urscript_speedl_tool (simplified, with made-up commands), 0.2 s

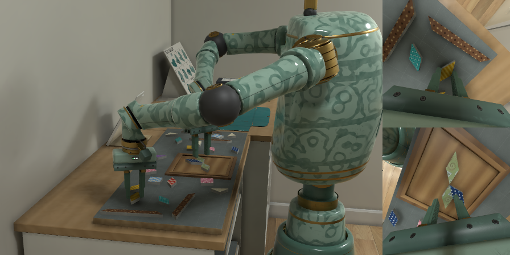R 37 537 1626, 0 100 -1, -83 0 -56, 35. L -148 544 1296, -1 100 0, -98 -1 -22, 25. Base. Camera 594, 0 27 96, 100 -1 0

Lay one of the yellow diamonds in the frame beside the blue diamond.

right: speedl(in_tool([-0.014, -0.087, -0.056, 0.00, 0.00, 0.41]), a=5)
right: rq_move(173)
left: speedl(in_tool([-0.126, -0.108, -0.064, 0.03, -0.02, 0.58]), a=5)
left: rq_move(208)
set_base([0.000, 0.000, 0.00])
